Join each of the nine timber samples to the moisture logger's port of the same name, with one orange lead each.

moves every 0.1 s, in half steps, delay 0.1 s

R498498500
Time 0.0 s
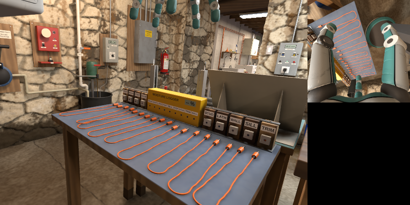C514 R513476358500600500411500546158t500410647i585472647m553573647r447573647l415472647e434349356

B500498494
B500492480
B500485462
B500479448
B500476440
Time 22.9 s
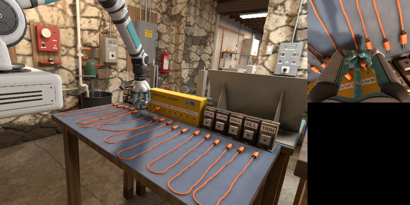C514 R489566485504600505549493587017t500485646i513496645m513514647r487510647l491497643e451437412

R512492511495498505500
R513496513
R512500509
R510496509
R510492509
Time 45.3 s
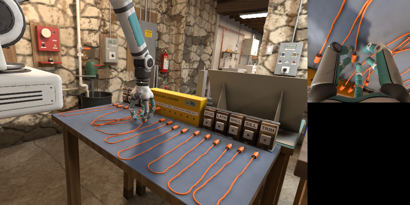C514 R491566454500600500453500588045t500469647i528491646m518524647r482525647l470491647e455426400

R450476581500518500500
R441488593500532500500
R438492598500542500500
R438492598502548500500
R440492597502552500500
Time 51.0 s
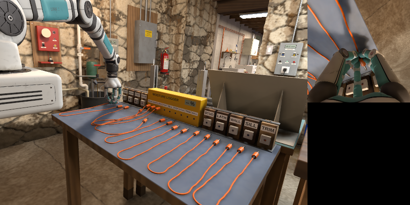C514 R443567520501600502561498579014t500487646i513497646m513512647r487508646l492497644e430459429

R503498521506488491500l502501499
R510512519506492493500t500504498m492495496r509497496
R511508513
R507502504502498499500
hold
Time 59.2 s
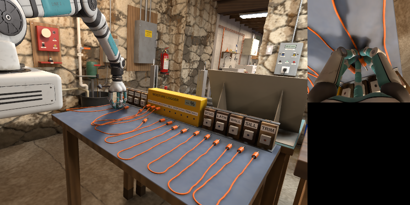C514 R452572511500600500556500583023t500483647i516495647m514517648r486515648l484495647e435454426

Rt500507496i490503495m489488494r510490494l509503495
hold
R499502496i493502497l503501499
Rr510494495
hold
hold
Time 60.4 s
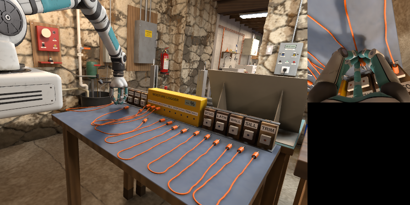C514 R456564506500600500559500581017t500485646i512496645m513513647r487510647l492497643e436446422

R589492408500532500500
R590496406500534500500
R590498406500534500500
R590498406498534500500
R592496406498536500500
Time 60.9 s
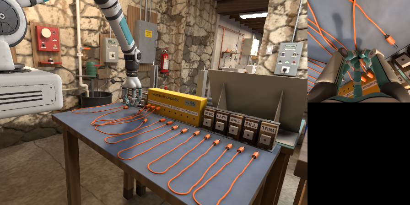C514 R479562483500600501580500560017t500485646i512496646m513514647r487510647l491497644e447434411

R591496408500534500500m492493495l501501499
R587498409500528500500l500501500
R579498416499520498500
R560498436499512498500m493494496
R538496460500504500500i495502497m492493495r509496496l501501499
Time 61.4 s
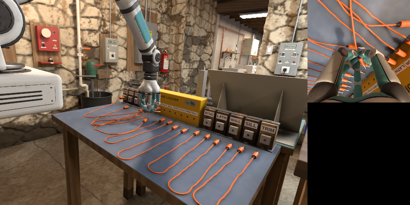C514 R502562460500600500593500537017t500485646i512496646m513513647r487510647l491497644e458428400

R517498488500486498500i496501498m493494496r508497497
R502502509501468496500l500501500
R494506525503448495500
R492506533504434493500r508497496
R498508536504432493500m492493495l501501499
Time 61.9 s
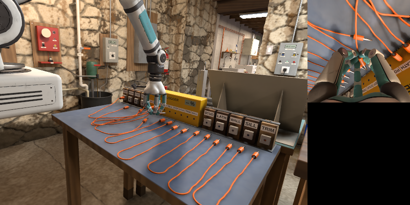C514 R507562458502600502584498554017t500485646i512496646m513514647r487510647l491497644e460429399

R504510536504438493500t500505498i495502497m492492495r509496496l502501499
R510510527503456495500i494502496m491492494r510495495l503501498
R512508517503476497500t500506497i493502496m491491494
R510504509t500505498i495502497m492492495r509496496l501501499
R504500501500498500500t500504498i496501498m493494496r508497497l500501500
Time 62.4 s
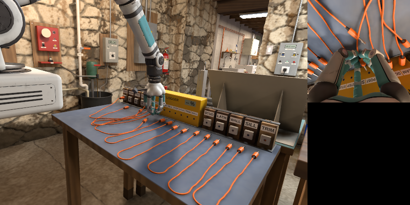C514 R508565466505600506550492586017t500485646i512497645m513513647r487510647l492497643e460433403

R500498498
hold
R500498500
R507496506500500502500
R514494511497498503500
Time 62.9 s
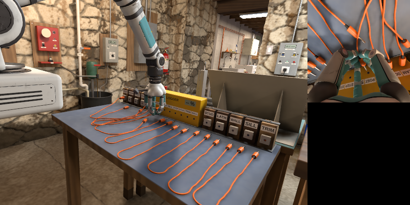C514 R509565467505600506550492587017t500485646i512497645m513513647r487510647l492497643e461433403

R514496511497498503500
R510498511
R510496511
R510494509
R510492509503500497500
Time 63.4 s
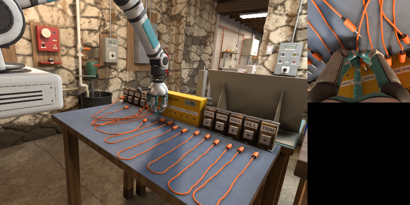C514 R512565470503600504549495587017t500485646i512497645m513513647r487510647l492497643e462437405

R509494506508500494500
R507494506513500489500
R509494506515500487500m492494496r509497496
R507494506511500490500t500506497i495501498m492494495r509496496l502501499
hold
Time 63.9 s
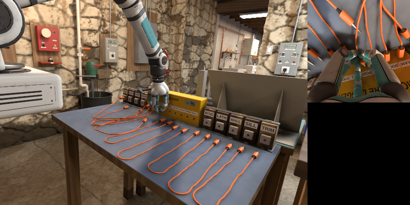C514 R514564472510599511548486586015t500485647i511496645m512511647r488509646l492496643e461435404

hold
R507496506505500495500t500507497i494503497m491495496r508496496l502502499
R509494506511500490500m491494495
R508492508513500489500
R509494506512500491500
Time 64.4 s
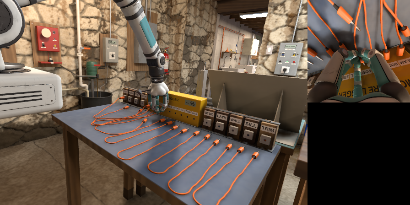C514 R514564473514598515547480586012t500486646i512493646m512509646r489508646l493496643e461434403

hold
hold
hold
hold
R504490501i491506494m493496496r507496496l502502499
R499486496500502500500t500502498i497505496m496501498r504501498l496500501
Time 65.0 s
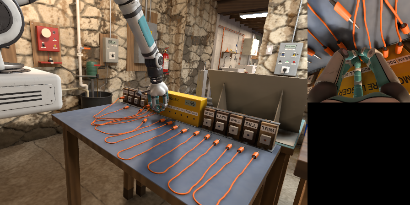C514 R515563474517597520546475585012t500485647i513491647m512507645r490508646l494496643e460432402

R491488488497504503500t500492499i507501499m503510501r497509500l485497503
R480496479495504505500t500485500i515499500m508517503r490514501l479494504
R477500476495504503500t500486501i516497502m509515503r490513502l481495503
R482502481497502503500
R490502489
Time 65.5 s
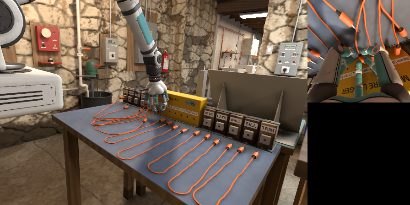C514 R512562471516597516549478584035t500473646i524492646m515520646r486520646l477492646e459430401

Rm501502500
hold
hold
R499502496504510499500t500504500i496501500m498497500r502497500l503501500
R497506495509518498500t500505500i494502500m497496500r503496500l505501500
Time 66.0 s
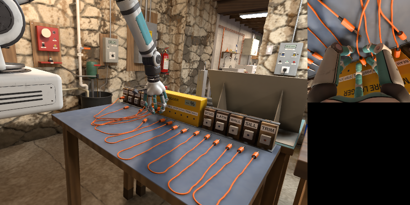C514 R510563470515598516550479584043t500471647i529491647m518524647r483524647l471491646e458429401

R497506497511520498500t500505500m497496500r503496500
R499506498509518498500t500505500i494502500m497495500r503495500l505501500
R500512498506512499500t500507500i493502500m495494500r505494500l507502500
R500516498t500510500i491503500m494492500r506492500l509503500
R500512498t500506500i494502500r504495500l511504500
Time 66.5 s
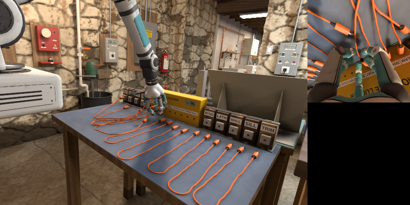C514 R510566469519596520562472574026t500479647i520494647m513517647r487517647l479493647e458429401

Rt500506499i493502499r504495499l505502499
R502496500t500505499m499500499r503497499l505502499
Rt500505498i494502497m496495497r505496497l504501497
R505494503t500509496i489503494m492490494r508491494l509503495
R509494506t500512493i484505490m489486491r511487491l514504492
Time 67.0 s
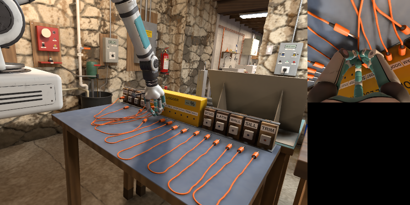C514 R510566470519596520561472574013t500486647i513496647m510512646r491511646l488496645e459430401

R512494509l511504493
R514494511l509504494
R515494514
R517494516
R520494519t500511494
